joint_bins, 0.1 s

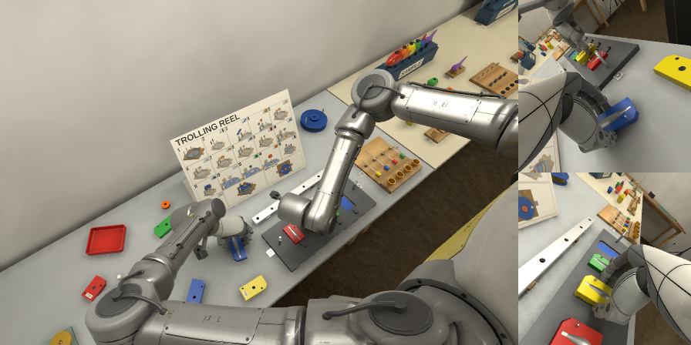R joints 76 11 -109 105 80 -95 -156, 431 -21 42, 0 0 -100, 1 -100 0, 34, tips 14 25 134, 26 76 135, 7 76 135, -11 47 60. L joints 54 56 -84 97 109 -44 -74, 518 217 19, 0 0 -100, 28 96 0, 35, tips 14 -24 134, 25 -75 135, 7 -75 135, -11 -47 60. Torso joints 866. Base. Camera 157 392 952, 47 -35 -81, -60 -80 -1

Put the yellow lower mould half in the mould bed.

128 129 128 129 128 128 128 48 128 128 128 128 128 128 128 128 128 128 128 128 128 128 128 128 128 128 128 49 128 128 128 128 128 128 128 128 128 128 128 128 128 128 128 128
